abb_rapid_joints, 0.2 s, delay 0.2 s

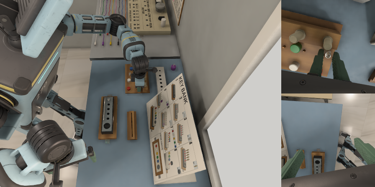R joints 138 68 -85 119 -70 108 -66, 394 -331 305, 0 -1 -100, -86 -50 0, 110. L joints 94 39 -79 100 74 -90 73, 500 192 35, -1 0 -100, 24 -97 0, 20. Torso joints 416. Base. Camera 609 -436 920, -9 55 -83, 98 19 2
T_ROB_R: MoveAbsJ [137.6,67.7,-84.8,118.6,-70.2,108.2,-65.7], vmax, fine, tool0;
T_ROB_R: g_MoveTo 110.0;
T_ROB_L: MoveAbsJ [94.4,39.4,-79.3,100.0,73.9,-90.0,72.9], vmax, fine, tool0;
T_ROB_L: g_MoveTo 19.8;
Set_torso [415.8];
Set_base [0.0,0.0,0.0];

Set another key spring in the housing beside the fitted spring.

T_ROB_L: MoveAbsJ [93.9,39.2,-79.5,99.6,73.4,-89.4,72.8], vmax, fine, tool0;
